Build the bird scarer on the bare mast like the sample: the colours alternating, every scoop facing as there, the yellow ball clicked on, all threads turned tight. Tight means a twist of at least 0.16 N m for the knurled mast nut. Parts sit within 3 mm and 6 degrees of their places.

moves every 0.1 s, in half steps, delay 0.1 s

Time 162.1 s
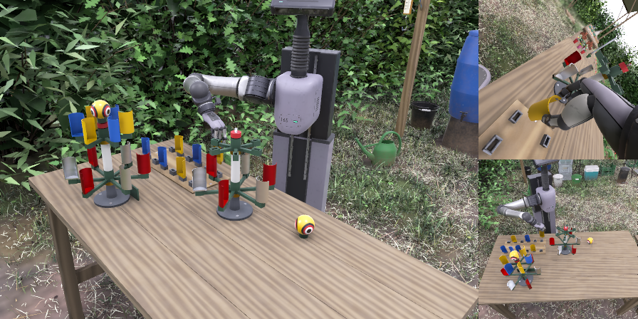C525 R490635581500600500564500423024t513514605i512564605m506537553r492535547e461604670

R534374432500544500500
R535376430500546500500e495426420
R536376427500548500500e504418416
R538380422499548498500
R537388416497548499500
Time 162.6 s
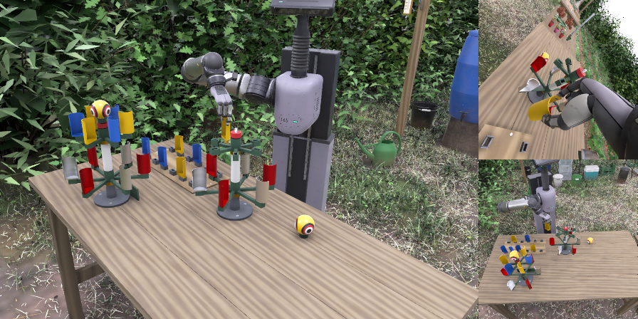C525 R496608566500600501535501406024t513514605i512564605m506537553r492535547e458589654

R534400410498546501500
R531424412498540501500
R525456423500532500500
R517488443500522500500
R509508467498512501500
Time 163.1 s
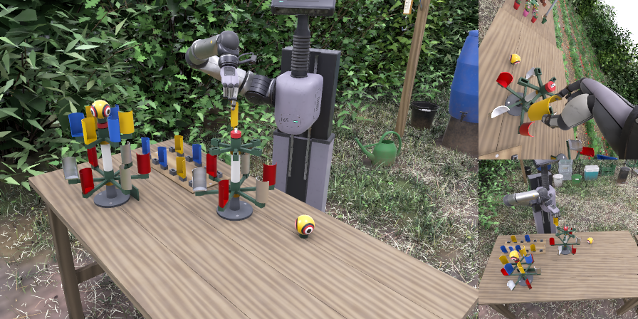C525 R503591548500600501506501400024t513514605i512564605m506537553r492535547e466570635

R505516487
hold
hold
hold
hold
R504508498502500499500
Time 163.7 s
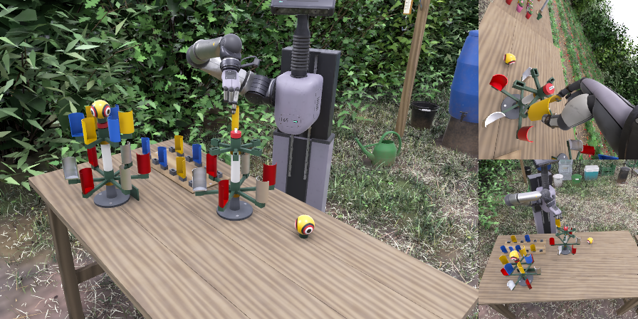C525 R503594545500600500502500400024t513514605i512564605m506537553r492535547e467569632

R504516500503500496500
R504526500
R503530501
R503528501
R504520500500502500500
